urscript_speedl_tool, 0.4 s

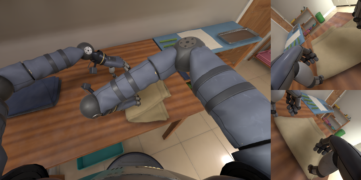R -37 497 263, 11 99 10, 75 -15 65, 43, tips 15 19 124, 21 76 125, 4 77 125, -12 78 122, -28 80 109. L -76 499 445, 17 98 4, -96 18 -22, 43, tips 15 -18 124, 21 -76 125, 4 -76 125, -13 -77 122, -28 -79 109. Base. Camera 578, 0 82 57, 100 0 0

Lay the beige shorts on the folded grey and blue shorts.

speedl(in_tool([0.001, -0.007, 0.026, -0.03, -0.06, 0.32]), a=5) # right
rq_move(132) # right
set_thumb([0.000, 0.000, 0.000]) # right
set_index([0.000, 0.000, 0.000]) # right
set_middle([0.000, 0.002, 0.000]) # right
set_ring([0.000, 0.000, 0.000]) # right
set_little([0.000, 0.000, 0.000]) # right
speedl(in_tool([-0.001, 0.006, 0.026, 0.00, 0.00, 0.00]), a=5) # left
rq_move(140) # left
set_thumb([0.000, 0.000, 0.000]) # left
set_index([0.000, 0.000, 0.000]) # left
set_middle([0.000, 0.000, 0.000]) # left
set_ring([0.000, 0.000, 0.000]) # left
set_little([0.000, 0.000, 0.000]) # left
set_base([0.000, 0.000, 0.000])
